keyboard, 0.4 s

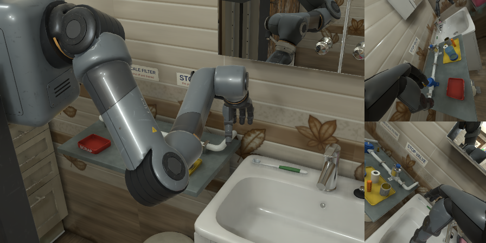R 115 603 1048, -1 100 1, 32 0 95, 96, tips 17 -13 122, 29 106 123, 6 107 125, -18 107 121. L -414 584 1381, -1 100 9, -99 0 -14, 35, tips 17 -21 124, 26 -73 125, 6 -73 124, -13 -40 67. Base. Camera 819, -2 48 88, 100 5 0

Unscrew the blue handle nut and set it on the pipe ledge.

L> a4 f6 s13 k5 l1
